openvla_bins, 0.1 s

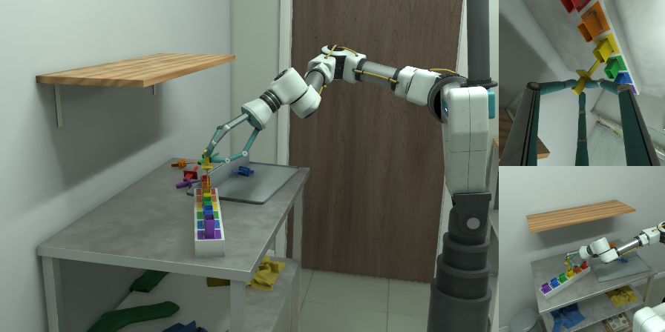R -103 -28 1497, -73 67 -15, 52 38 -77, 19, tips 0 -18 199, 10 6 197, -15 10 199. Base. Camera 567, 1 -96 -27

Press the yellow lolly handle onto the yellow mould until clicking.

128 135 130 128 128 128 5 128 128 128 128 128 128 128 128 128 128 128 128
